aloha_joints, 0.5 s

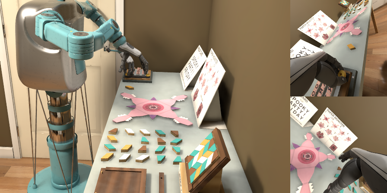R joints 88 54 -84 137 51 -88 82, 419 -182 257, 0 0 -100, 100 0 0, 96, tips 15 -12 123, 21 106 124, 4 106 125. L joints -26 87 -11 111 91 -17 -29, 339 393 54, -1 1 -100, -79 61 1, 17, tips 16 -30 125, 25 -62 126, 6 -62 125. Torso joints 361. Base. Camera 534 -1653 733, -3 92 -38, 100 5 3
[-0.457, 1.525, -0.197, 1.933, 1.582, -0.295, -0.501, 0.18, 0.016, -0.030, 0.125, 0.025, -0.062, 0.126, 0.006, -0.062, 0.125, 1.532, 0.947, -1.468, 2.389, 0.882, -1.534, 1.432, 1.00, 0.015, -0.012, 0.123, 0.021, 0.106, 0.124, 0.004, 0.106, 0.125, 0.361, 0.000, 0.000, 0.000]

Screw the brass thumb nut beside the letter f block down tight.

[0.054, 1.195, -0.307, 1.634, 1.826, -1.141, -1.488, 0.02, 0.014, -0.042, 0.122, 0.023, -0.055, 0.124, 0.007, -0.058, 0.123, 1.532, 0.947, -1.469, 2.388, 0.882, -1.533, 1.431, 1.00, 0.015, -0.012, 0.123, 0.021, 0.106, 0.124, 0.004, 0.106, 0.125, 0.361, 0.000, 0.000, 0.000]
